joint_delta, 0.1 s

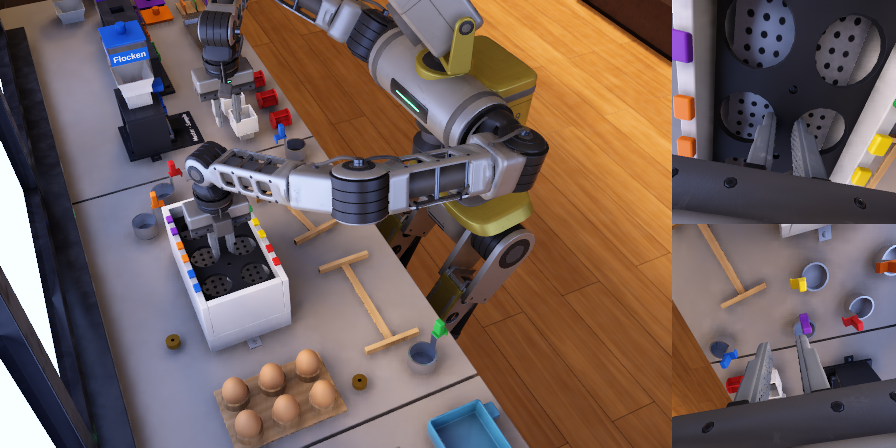R joints 122 61 -108 118 -74 95 -30, 369 -261 222, -1 -6 -100, 100 -9 0, 26. L joints 101 2 -110 68 -72 77 -33, 492 -28 114, 0 0 -100, -99 10 0, 17. Torso joints 362. Base. Camera 736 839 1070, -34 -61 -71, -87 49 0

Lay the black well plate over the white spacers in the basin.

L499501499500499498500483 B500500500
